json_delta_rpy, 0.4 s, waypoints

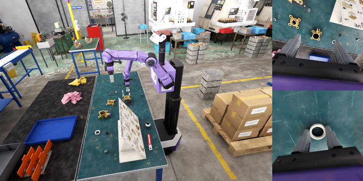R 405 -180 19, 0 0 -100, 3 100 0, 42. L 554 201 402, 0 0 -100, 0 100 0, 86. Base. Camera 503 1304 982, -11 -83 -55, -98 17 -6

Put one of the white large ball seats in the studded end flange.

{"right": {"position": {"x": 5.2, "y": 25.8, "z": 67.9}, "rotation": {"roll": 0.1, "pitch": 0.0, "yaw": -1.2}, "grip": 0.34}, "left": {"position": {"x": -53.8, "y": 44.6, "z": -71.0}, "rotation": {"roll": 0.1, "pitch": 0.1, "yaw": 9.5}, "grip": 0.80}}
